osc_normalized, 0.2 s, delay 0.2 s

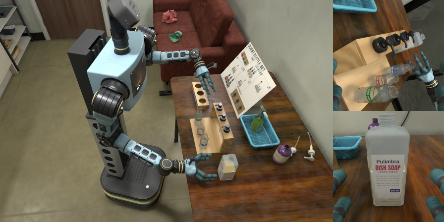R 506 -189 94, 93 32 -18, 32 -95 0, 94, tips 19 -55 131, 19 55 131, -19 55 131, -19 -55 132. L 434 232 206, 51 -75 -42, -21 -58 78, 112, tips 19 66 131, 19 -66 131, -19 -66 131, -19 66 131. Base. Camera 426 -781 1132, -15 64 -75, 97 23 0

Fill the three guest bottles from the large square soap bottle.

[0.156, 0.053, -0.034, 0.000, 0.000, 0.000, -0.68, 0.000, 0.000, 0.000, 0.000, 0.000, 0.000, 0.000, 0.000, 0.000, 0.000, 0.000, 0.000, 0.000, 0.000, 0.000, 0.000, 0.000, 0.000, -1.00, 0.000, 0.000, 0.000, 0.000, 0.000, 0.000, 0.000, 0.000, 0.000, 0.000, 0.000, 0.000, 0.000, 0.000, 0.000]
